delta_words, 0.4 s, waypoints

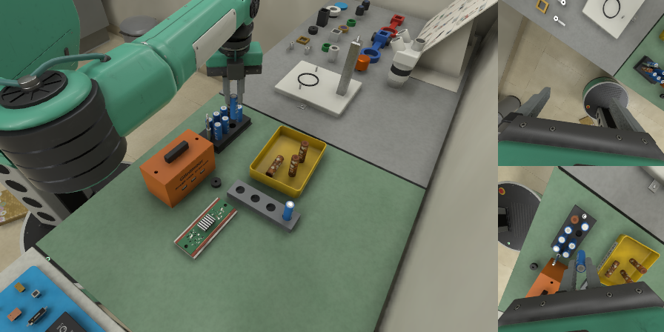R -23 439 553, -1 100 0, 99 1 14, 17. L -30 277 921, 0 100 0, -19 0 -98, 110. Camera 582, 2 78 63, 100 -3 0

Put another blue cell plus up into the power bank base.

R left 5 down 6 away 36 tipaway 0 close 8 L tipaway 0
